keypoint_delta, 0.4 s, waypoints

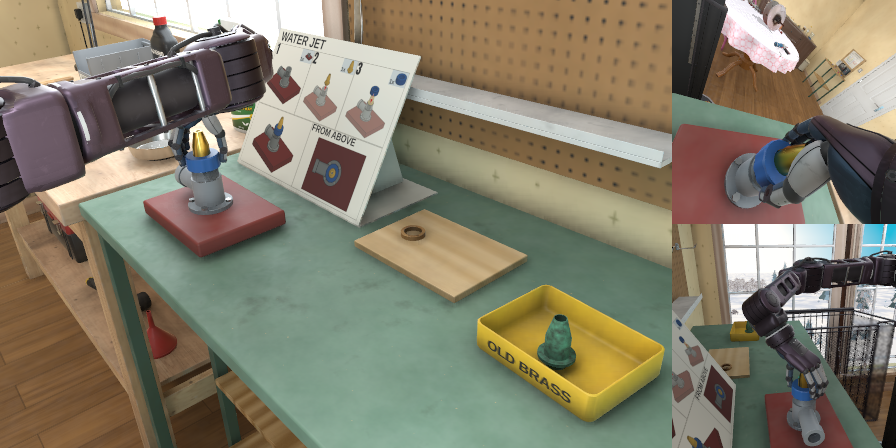R -260 391 1013, -1 100 0, -100 -1 -4, 55, tips 13 5 105, 17 73 105, 3 72 105, -10 70 102, -23 70 92. Base. Camera 515, -3 47 88, 100 7 0

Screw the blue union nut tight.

R501500500481500499519501501t503543489i500476496m501488497r500497500l500499500 B500500500
